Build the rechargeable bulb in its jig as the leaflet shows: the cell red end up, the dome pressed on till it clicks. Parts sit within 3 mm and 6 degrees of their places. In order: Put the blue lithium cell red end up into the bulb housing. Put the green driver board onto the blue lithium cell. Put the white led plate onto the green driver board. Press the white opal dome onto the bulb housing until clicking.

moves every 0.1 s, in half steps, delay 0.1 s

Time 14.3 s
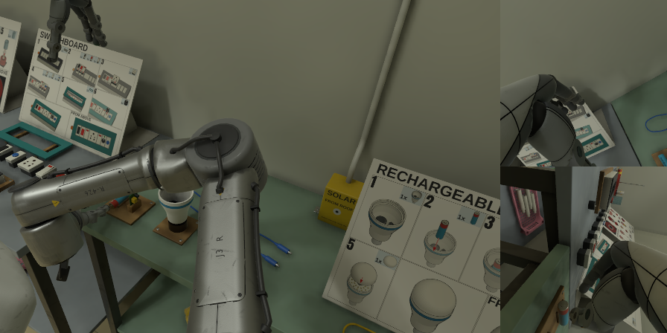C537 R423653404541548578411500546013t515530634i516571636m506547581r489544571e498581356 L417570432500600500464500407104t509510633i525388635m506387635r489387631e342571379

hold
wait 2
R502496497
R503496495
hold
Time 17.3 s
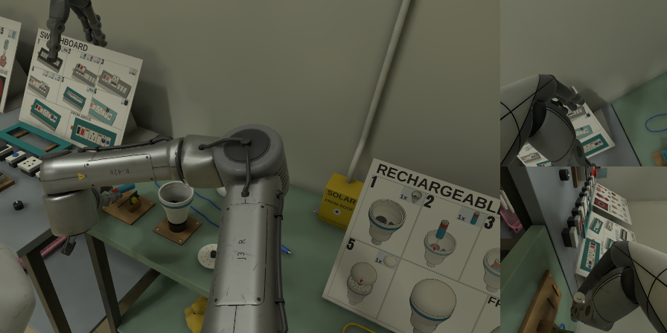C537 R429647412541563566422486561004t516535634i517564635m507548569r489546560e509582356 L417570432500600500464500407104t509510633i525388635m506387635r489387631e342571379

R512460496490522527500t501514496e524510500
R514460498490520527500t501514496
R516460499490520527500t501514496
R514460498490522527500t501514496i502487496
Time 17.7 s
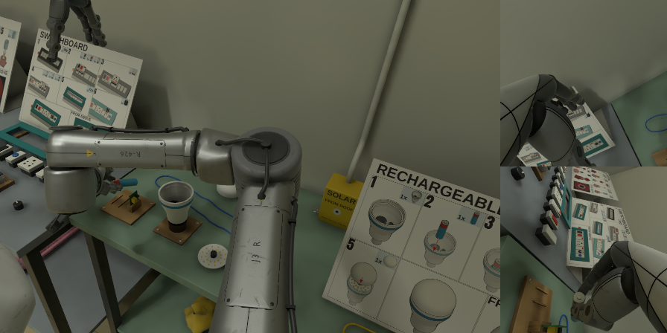C537 R432640412536576555437476574005t516535634i517564635m507549568r489547560e514583356 L417570432500600500464500407104t509510633i525388635m506387635r489387631e342571379

R512460496490522527500t501514496
R514460498490522527500t501514496
R514462498492522526500t501514496
R514462498492522526500t501514496
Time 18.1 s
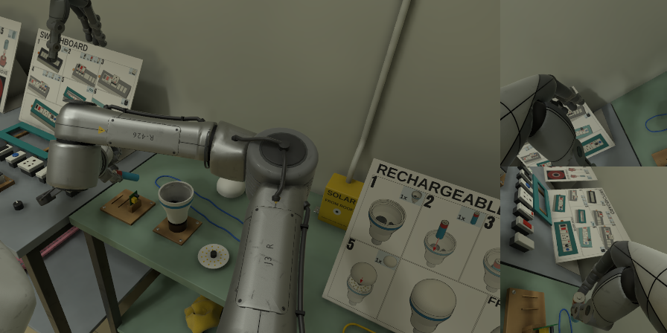C537 R434632411526586543456471585005t516535634i517564635m507549568r489547560e518583355 L417570432500600500464500407104t509510633i525388635m506387635r489387631e342571379

R514460498490520527500t501513496
R514460498490520527500t501513496
R517462497490522527500t501513496
R517462497490522527500t501513496
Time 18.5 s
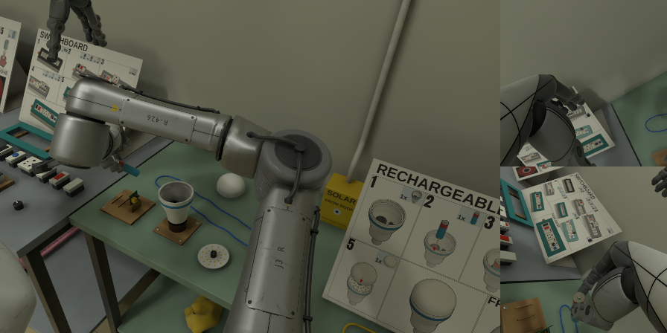C537 R436624411514593534476470592005t516535634i517564635m507549568r489547560e522582354 L417570432500600500464500407104t509510633i525388635m506387635r489387631e342571379

R518464495490522527500t501513496e518512498
R521468495490520527500t501513496e521514498
R533478491492520526500t501513496e532520496
R546488491490522527500t501513496e542524493
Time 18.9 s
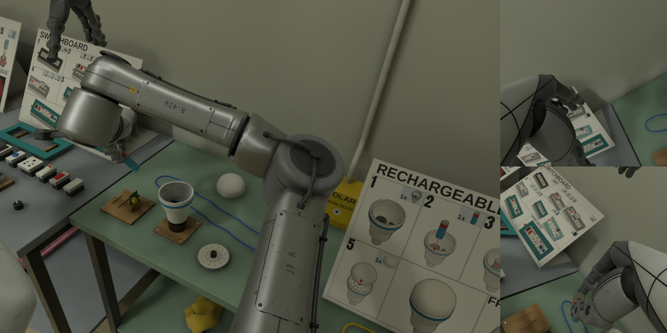C537 R440617410498597526498474597005t516535634i517564635m507549568r489547560e526584353 L417570432500600500464500407104t509510633i525388635m506387635r489387631e342571379

R556498486490522527500t501515495i503485494
R565504485489522526500t501518494i503482493
R568508484489520526500t501515495i502485494
R568510484490520527500t502518494i503482494
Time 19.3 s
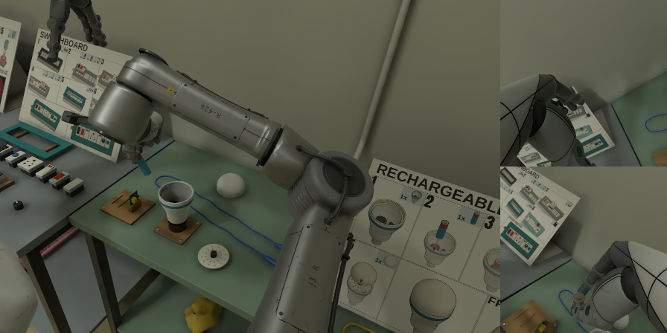C537 R451616407482596520518483597004t516535634i517564635m507549568r489547560e538589351 L418570432500600500464500407104t509510633i525388635m506387635r489387631e342571379

R568510484490522527500t502522492i504480492
R563508483490520525500t502524491i504477490e554542475
R549506486492514519500t503527489i504473488
R534504490494510513500t503530487i505471486
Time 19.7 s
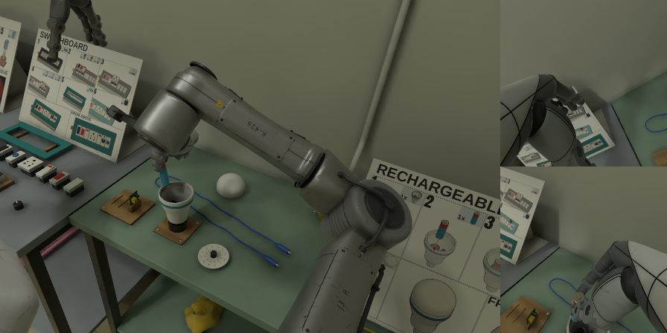C537 R464618404465592518535495593004t516536634i517564635m507549568r489547560e552597345 L418570432500600500464500407104t509510633i525388635m506387635r489387631e342571378

R516502494t503526489i505474488
R505500496t501518494i503482493m500500499
Rt501512496i502487495
Rt501513496
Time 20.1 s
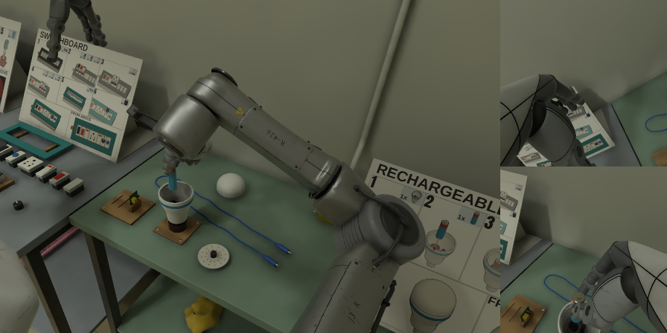C537 R468619403460590517540500592004t516536634i517564635m507549568r489547560e556600342 L417570432500600500464500407104t509510633i525388635m506387635r489387631e342571378

R501500498t501513496
R502516497503502502500t501513496m500500501
R502534494505504506500t501514496
R502544494505502506500t501514496
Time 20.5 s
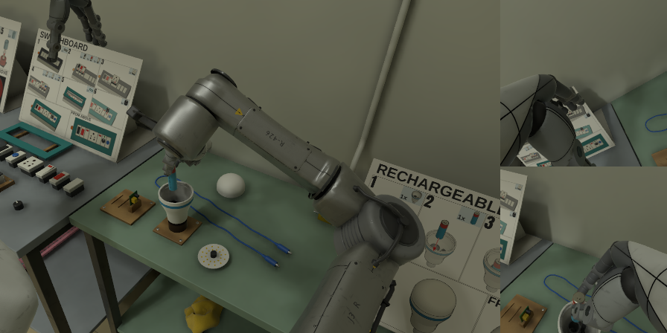C537 R468619403461590517540500592005t516535634i517564635m507549567r489547560e556601342 L417570432500600500464500407104t509510633i525388635m506387635r489387631e342571378

R503544495
R502536497
R500530497
R500526497
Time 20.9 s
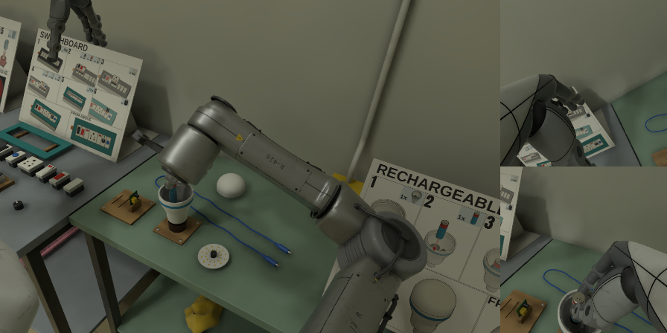C537 R469629403458588521541498591005t516535634i517564635m507549568r489547560e559608341 L418570432500600500464500407104t509510633i525388635m506387635r489387631e342571378

R502526497t501510497i501490497
R502524497t500504499i500497499
R501520498t500499500i500501500
R500512497
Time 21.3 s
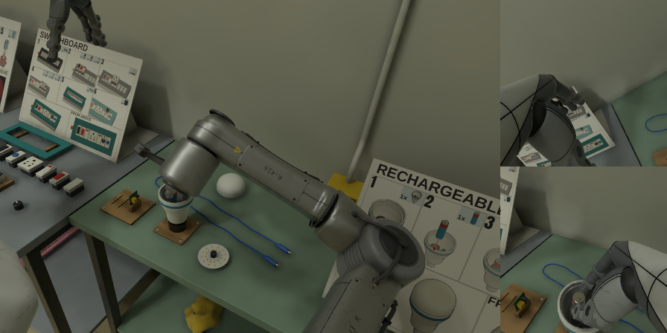C537 R468636403458589520541498591005t516535634i517565635m507549568r489547560e559611340 L417570432500600500464500407104t509510633i525388635m506387635r489387631e342571378

Rt500499500
Rt500499500i500501500
Rt500498500i500502500
hold
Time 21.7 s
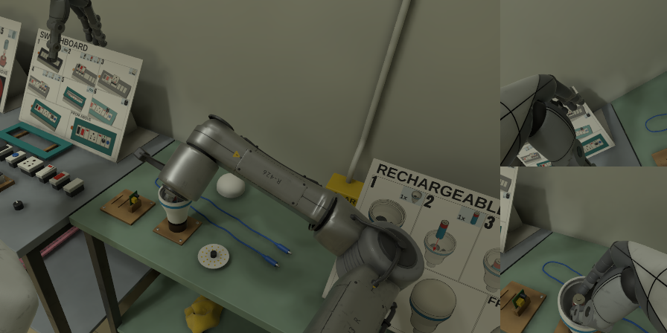C537 R468638403458589520541498591008t516533634i517566635m507549568r489547560e559612340 L417570432500600500464500407104t509510633i525388635m506387635r489387631e342571378

Ri500502500m500500502r500499503
Ri499502500m500501504r500498506
R501494498m500499505r500497507
R501474498m500498508r500498507e495498504
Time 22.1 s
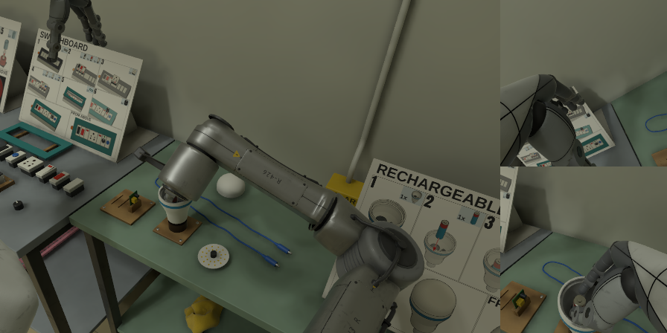C537 R468638403458589520541498591011t515532634i517569635m507549570r489545563e559612340 L417570432500600500464500407104t509510633i525388635m506387635r489387631e342571378

R498454499e493482507
R483444503497502493500m500501504r500500503 Le502500504
R465442512493502485500t500498500i500502500m500500502
R441464522489504478500t499495500i500505500m500500502e408440550
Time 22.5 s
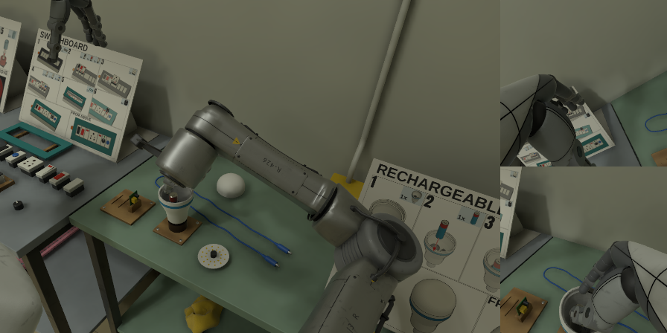C537 R468631403459589520541498591010t515532634i516570635m507547577r489543570e556607342 L418571432500600500464500407104t509510633i525388635m506387635r489387631e342572379

R426492529485504470500e383452555
R421512532484504467500m500500502
R423526529486506468500
R432548523486506471500e381474526
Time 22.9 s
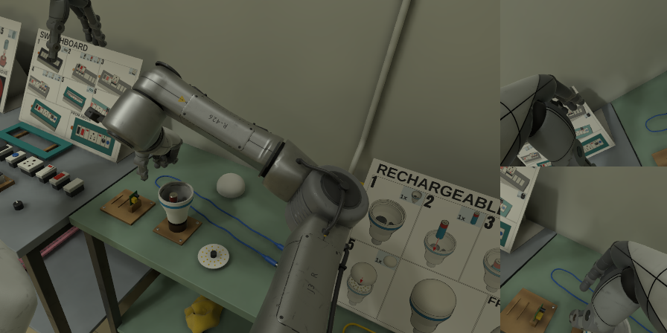C537 R455626408476596512543500590017t515527634i517574635m507547579r489543571e533595353 L417570432500600500464500407104t509510633i525388635m506387635r489387631e342571379

R446566518488504475500e399472515
R466560513493502483500e429478506
R485544507497502490500e458496504
R497524500501500496500
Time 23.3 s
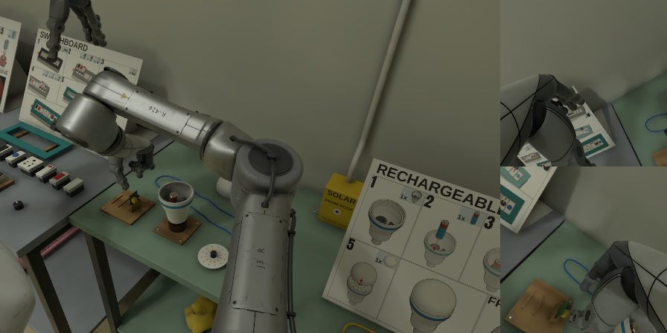C537 R442639414498600500546500589018t515527634i517575635m507547581r489543571e512589357 L417570432500600500464500407104t509510633i525388635m506387635r489387631e342571379

hold
R500498497500500500500
hold
hold
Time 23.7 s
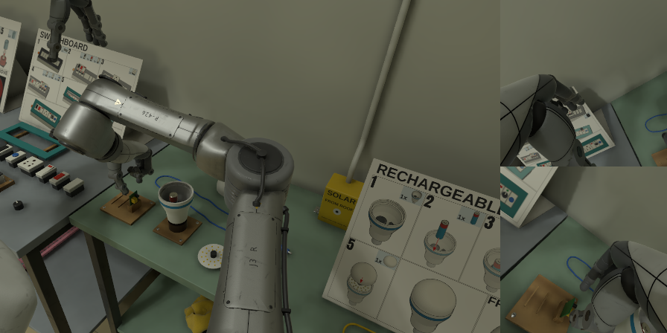C537 R441642414500600500546500589018t515527634i517575635m507547581r489543571e510589357 L418570432500600500464500407104t509510633i525388635m506387635r489387631e342571379

R502514497
R502528497t500502500i499498500
R502532497t501505500i500495500
R501526498i500495500
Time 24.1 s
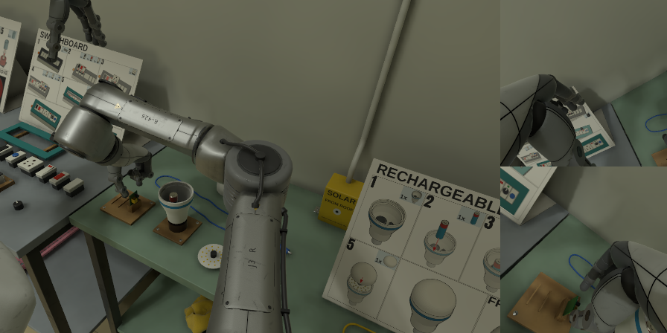C537 R441646414500600500546500589017t515527634i516575635m507547581r489543571e510591358 L417570432500600500464500407104t509510633i525388635m506387635r489387631e342571379

R500514497t501504500i501494500
Rt500499500i500497500
R502498497t500502499i500497499m500500498r500500499
Rm500500497r500501498
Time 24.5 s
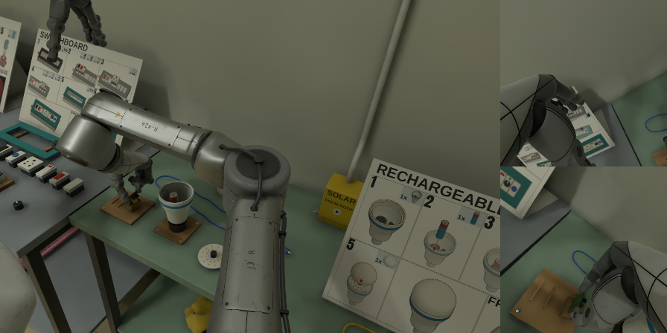C537 R441649414500600500547500589012t515530634i517570636m507547581r489543571e510593358 L417570432500600500464500407104t509510633i525388635m506387635r489387631e342571379

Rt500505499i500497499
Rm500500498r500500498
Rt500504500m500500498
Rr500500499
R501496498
